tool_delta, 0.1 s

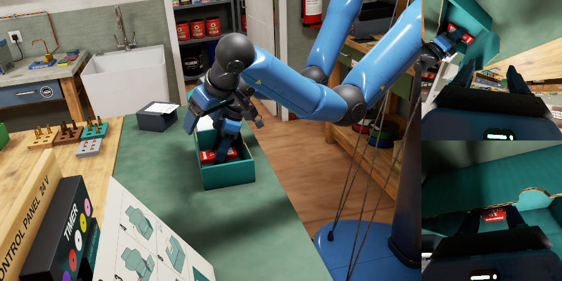R -40 565 999, -42 91 -6, 13 -1 -99, 56. L -63 358 785, -39 80 45, -76 0 -65, 70. Base. Camera 1493, -5 46 88, 99 11 0

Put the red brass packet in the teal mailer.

R503500504500500500512 L500500500 B500500500
